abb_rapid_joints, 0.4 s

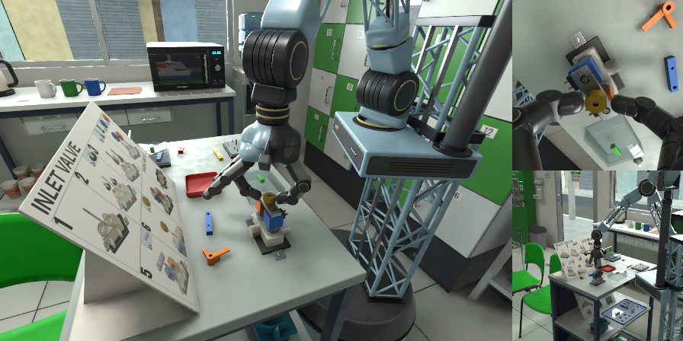R joints -30 21 20 120 -11 41 67, 428 396 102, -1 0 -100, 98 -18 -1, 30, tips 0 -28 158, 30 125 157, 0 25 160, -30 125 157. Torso joints 491. Camera 445 834 427, 2 -86 -50, -100 -4 2
MoveAbsJ [-29.7,21.3,20.3,119.9,-10.8,40.7,67.3], vmax, fine, tool0;
g_MoveTo 29.8;
Set_thumb [0.0,-27.7,158.1];
Set_index [30.3,124.8,156.8];
Set_middle [0.0,25.3,159.6];
Set_ring [-30.3,124.8,157.0];
Set_torso [491.2];

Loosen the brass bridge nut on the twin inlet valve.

MoveAbsJ [-37.1,20.5,11.6,120.2,-6.1,40.0,104.8], vmax, fine, tool0;
g_MoveTo 29.5;
Set_thumb [0.0,-27.5,158.0];
Set_index [30.3,124.7,157.0];
Set_middle [0.0,25.7,159.8];
Set_ring [-30.3,124.3,156.7];
